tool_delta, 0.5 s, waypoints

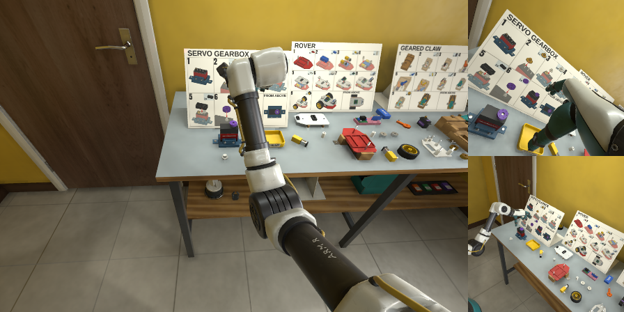R 77 345 627, 3 96 28, 2 -28 96, 96, tips 15 -12 123, 23 106 124, 6 106 125, -10 40 66, -21 39 59. Base. Head -22 38. Camera 1353, 3 70 72, 100 -5 0

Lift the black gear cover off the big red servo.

R498501501500500500500t500500500i499500500r500500500l500500500 B492527534 E501500
